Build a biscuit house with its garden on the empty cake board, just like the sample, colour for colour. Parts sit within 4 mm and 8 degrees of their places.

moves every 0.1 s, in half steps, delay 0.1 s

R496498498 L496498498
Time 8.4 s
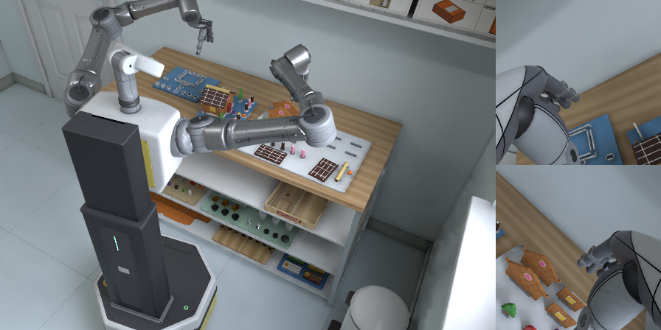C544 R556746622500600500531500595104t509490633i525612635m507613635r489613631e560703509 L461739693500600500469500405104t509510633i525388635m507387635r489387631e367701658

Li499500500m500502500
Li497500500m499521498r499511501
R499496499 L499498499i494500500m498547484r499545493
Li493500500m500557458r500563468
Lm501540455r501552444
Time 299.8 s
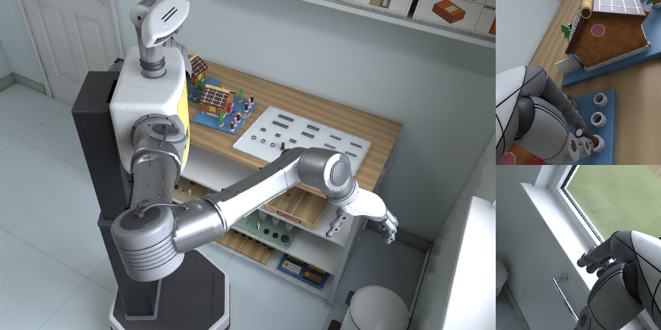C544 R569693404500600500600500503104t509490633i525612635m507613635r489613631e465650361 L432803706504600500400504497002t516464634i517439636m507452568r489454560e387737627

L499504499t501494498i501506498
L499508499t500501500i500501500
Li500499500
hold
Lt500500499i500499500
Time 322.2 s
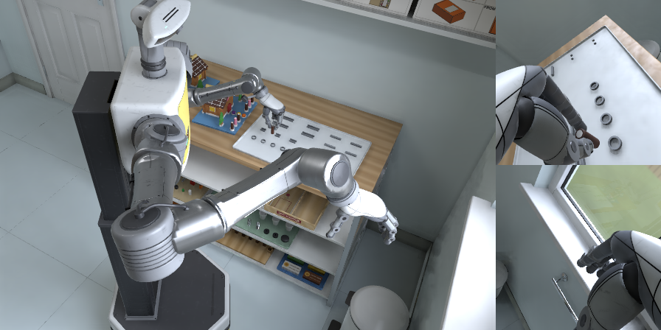C544 R569693403500600500600500503104t509490633i525612635m507613635r489613631e465650361 L536791621505600498407506536003t516465634i517440636m507451568r489453560e430764621

L423462567500478503500t501489497e435482501
L423462567501476501500t501488496
L421462568501476501500t501488496
L420464567500478500500t501489497
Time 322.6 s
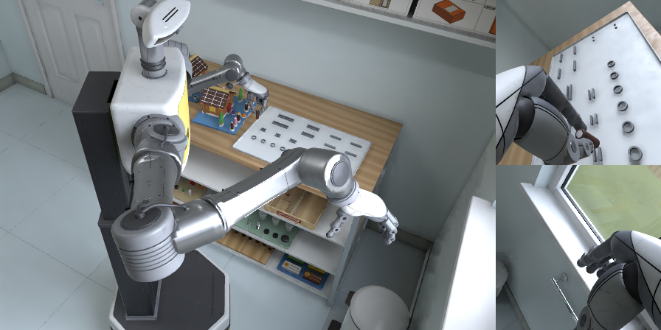C544 R569693404500600500600500503104t509490633i525612635m507613635r489613631e465650361 L519783636505600499402505519003t516464634i517440636m507451568r489453560e414759621

L420464567500478500500t501489497
L421462568500476503500t501489497e446474495
L423462567500476503500t501488497
L423464567501478501500t501488497
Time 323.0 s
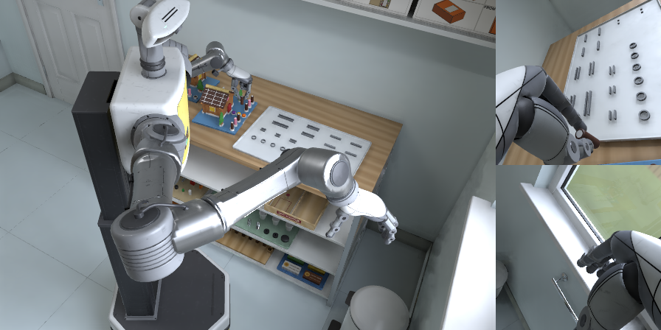C544 R569693404500600500600500503104t509490633i525612635m507613635r489613631e465650361 L502774651505600500400505502003t516465634i517440636m507451568r489453560e401753621

L421466568501478501500t501488497
L419470568500476500500t501488496
L419480568500476500500t501488496
L417490569501476501500t500489496e468486483
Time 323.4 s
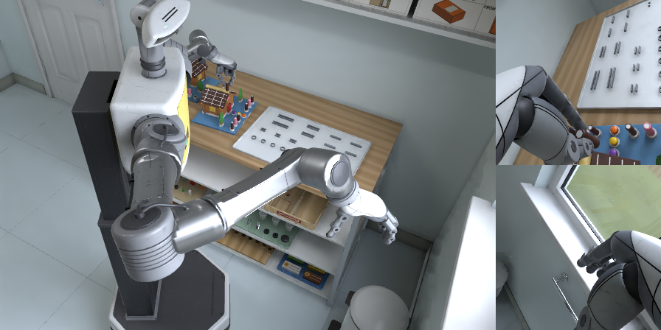C544 R569693404500600500600500503104t509490633i525612635m507613635r489613631e465650361 L485768665505600501401505484003t516464634i517440636m507451568r489453560e390746619

L417498572501474501500t500489497
L418500571501474501500t500489497
L417504569501476501500t500489497
L419514568501476501500t500488496
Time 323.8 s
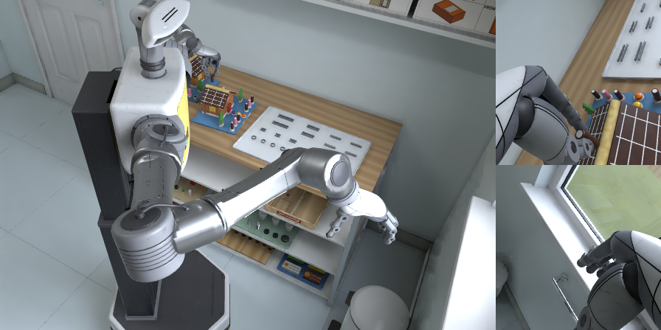C544 R569693404500600500600500503104t509490633i525612635m507613635r489613631e465650361 L468767681504600502406504466003t516465634i517440636m507451568r489453560e383743615

L426538561501478501500t500488496
L437564553501482501500t500488497
L448582544501484501500t500489497
L459590535501488501500t500488497e521532478
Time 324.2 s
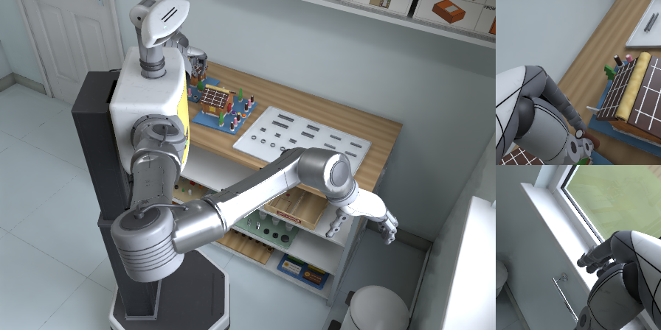C544 R569693404500600500600500503104t509490633i525612635m507613635r489613631e465650361 L452777694503600502412504452003t516465634i517440636m507451568r489453560e380743612

L474588522501492501500t500488496
L487580509t500488496
L497556503t500488496
L500532500t500489497
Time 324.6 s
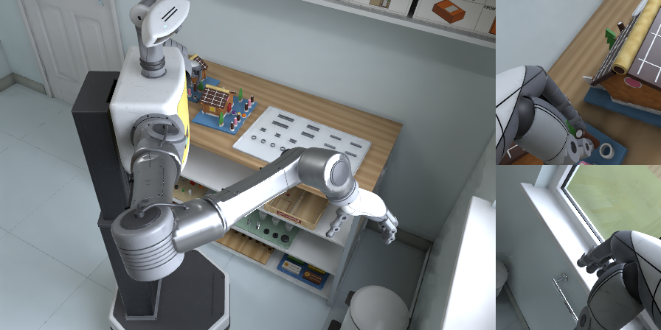C544 R569693404500600500600500503104t509490633i525612635m507613635r489613631e465650361 L447795698503600502415504448003t516465634i517440636m507451568r489453560e384749609

L500514497t500489497
Lt500489497
L500500500t500488497
Lt500488496
Lt500488496
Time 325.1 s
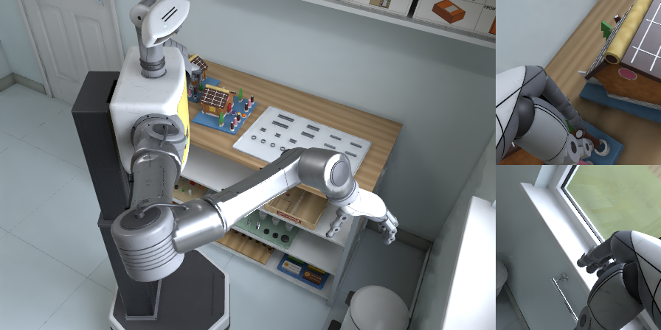C544 R569693404500600500600500503104t509490633i525612635m507613635r489613631e465650361 L447798698503600502415504448003t516465634i517440636m507451568r489453560e385750608

L500510500t500488496
L500522500497498500500t500489497
L500522500t500489497
L499514501t500489497
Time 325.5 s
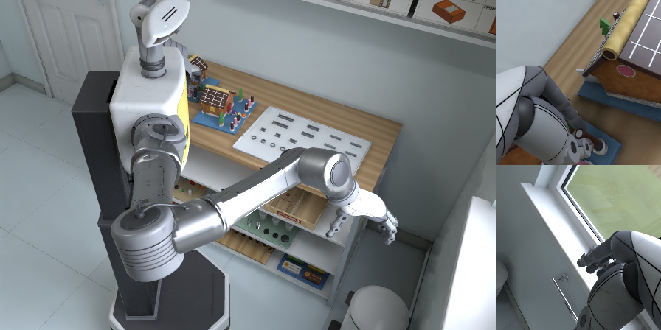C544 R569693404500600500600500503104t509490633i525612635m507613635r489613631e465650361 L448800698503600502415503447003t516465634i517440636m507451568r489453560e386751608

L497508500t500488497
Lt500488497
Lt500488496
Lt500488496
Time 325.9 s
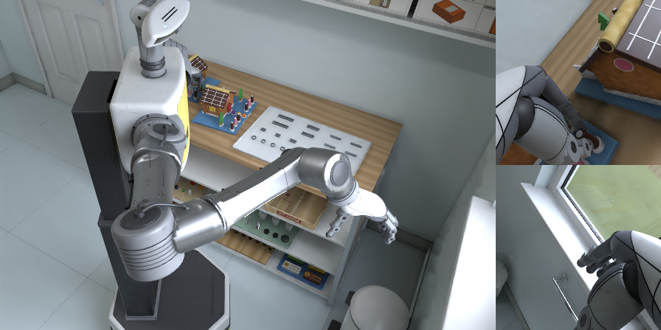C544 R569693404500600500600500503104t509490633i525612635m507613635r489613631e465650361 L448803698503600501415503447003t516465634i517440636m507451568r489453560e387752608

L500500500t500491497i502508497
L500504500t500497499i501503499
L499506501t500501500i500499500
L497504500
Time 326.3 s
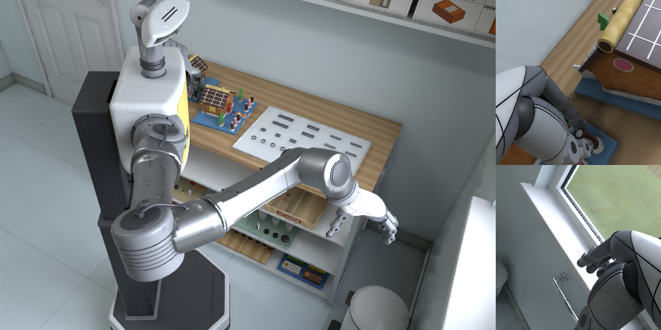C544 R569693404500600500600500503104t509490633i525612635m507613635r489613631e465650361 L448803698503600501415503447003t516465634i518439636m507451568r489453560e387752608

Lt500501500
Lt500501500i500499500
Lt499503500i499497500
Lt499506500i499491499m500501503r500501503
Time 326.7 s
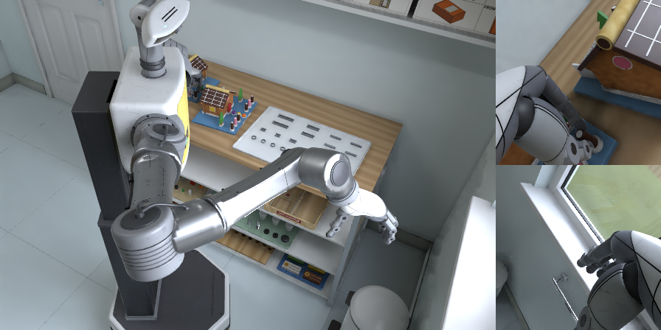C544 R569693404500600500600500503104t509490633i525612635m507613635r489613631e465650361 L448804698503600501415503447006t516467634i518438636m507451568r489453560e387752608

Lt499509500i499488500m500503505r500501506
Lt499506500m500501508r500501506
Lt500502500m499500505r500501506
Lt500498500m499500503r500502504
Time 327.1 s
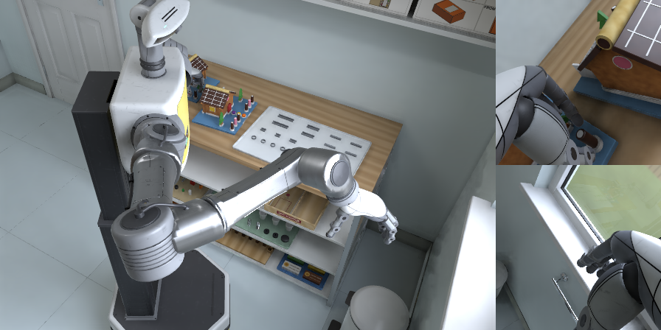C544 R569693404500600500600500503104t509490633i525612635m507613635r489613631e465650361 L448804698503600501415503447019t514475634i516426636m507454573r489455566e387752608

L500496500m500500502r500502504
L500478500m500500502
L499452501m500500502
L497422500m500500502e481478515
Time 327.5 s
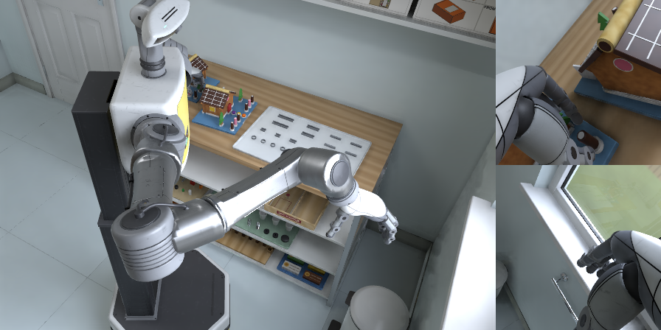C544 R569693404500600500600500503104t509490633i525612635m507613635r489613631e465650361 L448802698503600501415503447018t515473634i516425636m507454577r489457571e387751608

L500402497m500500502e477470519
L504394493m500499502e475464520
L512394486e479464522
L529406467e485476514
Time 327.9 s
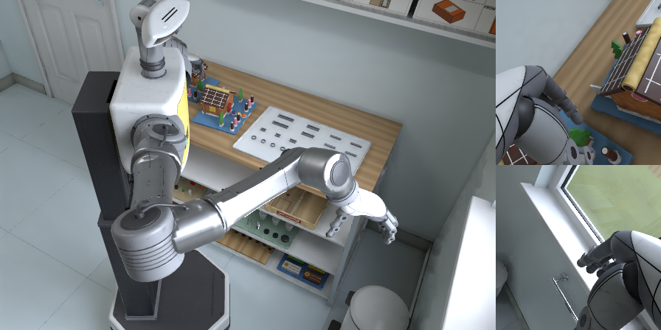C544 R569693404500600500600500503104t509490633i525612635m507613635r489613631e465650361 L448782697502600502415503447018t515473634i516425636m507454579r489457571e382745611

L546422449497502500500e494488508
L548436446
L543448452
L529466467
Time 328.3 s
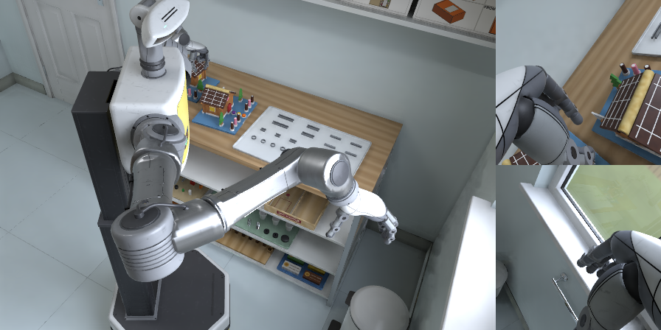C544 R569693404500600500600500503104t509490633i525612635m507613635r489613631e465650361 L456765688502600501415502448018t515473634i516425636m507453580r489457571e380742613

L516482482499500499500
L506492492
hold
hold
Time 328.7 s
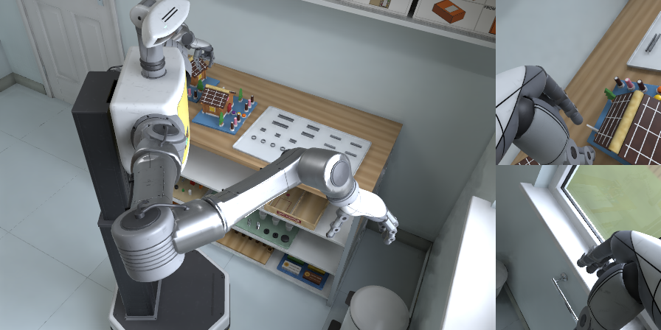C544 R569693404500600500600500503104t509490633i525612635m507613635r489613631e465650361 L461760683502600501415503447018t515473634i516425636m507453580r489457571e380741614

hold
hold
hold
hold
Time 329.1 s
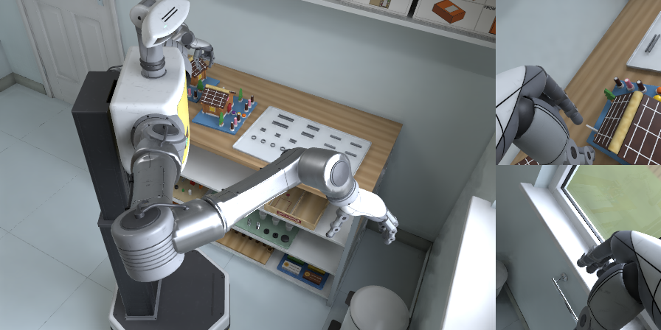C544 R569693404500600500600500503104t509490633i525612635m507613635r489613631e465650361 L461760683502600501415503448018t515473634i516425636m507453580r489457571e380741614

hold
hold
hold
hold
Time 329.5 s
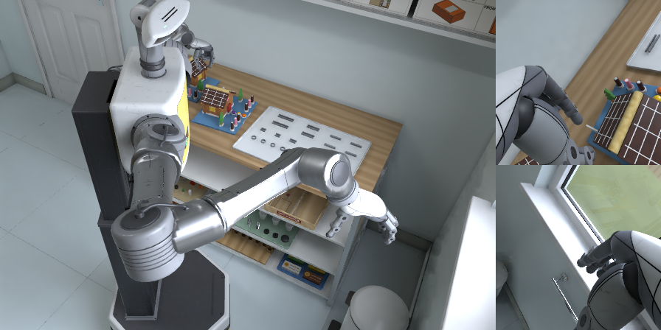C544 R569693404500600500600500503104t509490633i525612635m507613635r489613631e465650361 L461760683503600501415503448018t515473634i516425636m507453580r489457571e380741614

done
